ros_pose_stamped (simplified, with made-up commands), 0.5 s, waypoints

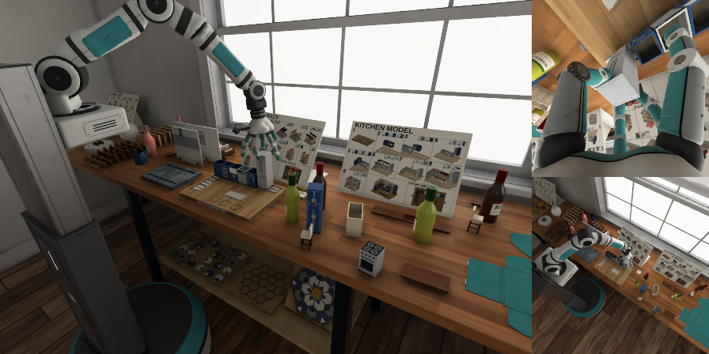R 546 -374 177, -1 -11 -99, 100 0 -1, 48, tips 0 -34 146, 89 -29 145, 19 25 146, -19 25 146, -89 -29 145. Base. Camera -323 -1030 614, 71 54 -45, 58 -81 -6
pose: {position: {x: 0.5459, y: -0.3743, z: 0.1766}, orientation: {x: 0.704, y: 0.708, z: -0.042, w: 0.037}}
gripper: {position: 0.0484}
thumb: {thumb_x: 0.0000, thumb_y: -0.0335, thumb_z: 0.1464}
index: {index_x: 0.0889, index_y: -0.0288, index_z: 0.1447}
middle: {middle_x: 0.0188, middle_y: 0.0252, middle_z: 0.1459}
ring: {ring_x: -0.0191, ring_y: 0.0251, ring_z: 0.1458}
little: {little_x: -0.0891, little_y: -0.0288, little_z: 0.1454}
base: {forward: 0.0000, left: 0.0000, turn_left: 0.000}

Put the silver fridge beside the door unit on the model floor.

pose: {position: {x: 0.5459, y: -0.3661, z: 0.1680}, orientation: {x: 0.704, y: 0.708, z: -0.042, w: 0.037}}
gripper: {position: 0.0337}
thumb: {thumb_x: 0.0000, thumb_y: -0.0195, thumb_z: 0.1410}
index: {index_x: 0.0897, index_y: -0.0291, index_z: 0.1445}
middle: {middle_x: 0.0196, middle_y: 0.0153, middle_z: 0.1429}
ring: {ring_x: -0.0200, ring_y: 0.0152, ring_z: 0.1428}
little: {little_x: -0.0888, little_y: -0.0286, little_z: 0.1455}
base: {forward: 0.0000, left: -0.0002, turn_left: 0.000}
